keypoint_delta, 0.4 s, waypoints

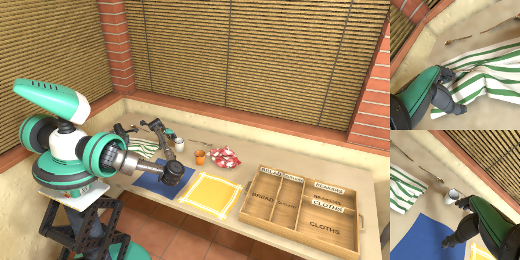R -192 949 1349, 0 100 1, 44 -1 90, 96, tips 15 -10 123, 21 104 125, 4 104 126, -13 105 122, -28 103 103. L -471 1060 1475, 0 100 -1, 17 -1 -99, 83, tips 15 0 125, 21 -101 125, 4 -95 125, -12 -95 122, -28 -96 107. Base. Camera 1915, -1 54 84, 100 1 0

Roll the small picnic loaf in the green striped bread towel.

R500500500502500504498500496t500501500i500500500m500500500r500499500l500500500 L500503500499501505501500496t501501500i500507500m500501500r500499500l500500500 B500500500
